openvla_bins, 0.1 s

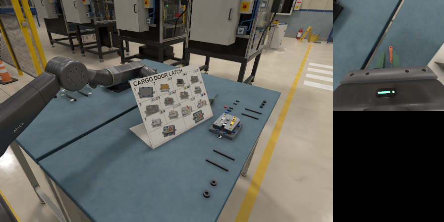R -76 -89 1103, 4 35 94, 100 7 -7, 18. Base. Camera 553, 2 -86 -52

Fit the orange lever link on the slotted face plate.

129 129 130 128 128 128 42 128 128 128
